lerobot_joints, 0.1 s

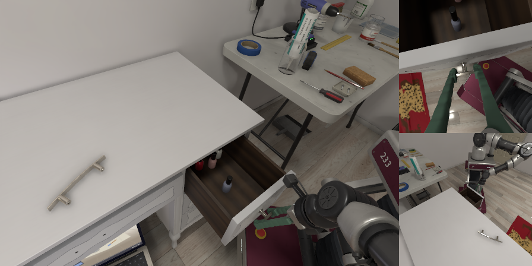R joints -62 90 -40 138 152 46 124, 347 3 64, 24 -25 -94, -71 -70 0, 41. Torso joints 183. Camera 562 279 671, 1 -68 -73, -99 -12 9
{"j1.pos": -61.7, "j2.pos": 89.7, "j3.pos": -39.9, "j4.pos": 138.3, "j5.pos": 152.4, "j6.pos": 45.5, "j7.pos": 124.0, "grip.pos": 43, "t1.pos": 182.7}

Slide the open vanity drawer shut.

{"j1.pos": -59.8, "j2.pos": 90.4, "j3.pos": -41.2, "j4.pos": 137.6, "j5.pos": 151.1, "j6.pos": 46.5, "j7.pos": 123.5, "grip.pos": 33, "t1.pos": 182.4}
